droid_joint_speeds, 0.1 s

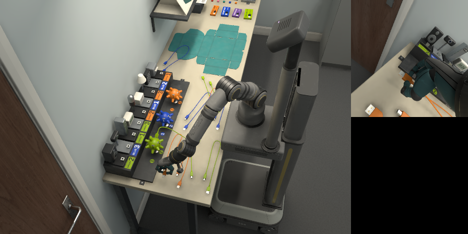R joints -58 38 0 96 -58 31 109, 398 410 55, 0 16 -99, 100 -1 -1, 5, tips 15 26 90, 15 50 92, 5 37 53. Torso joints 576. Base. Camera 19 1190 1491, 23 -60 -77, -96 -28 -7

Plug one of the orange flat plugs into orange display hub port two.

[0.06, -0.21, 0.06, 0.08, 0.13, 0.15, -0.13, 1.00, 0.000, 0.000, 0.000, 0.000, 0.000, 0.000, 0.000, 0.000, 0.000, 0.001, 0.000, 0.000, 0.00]
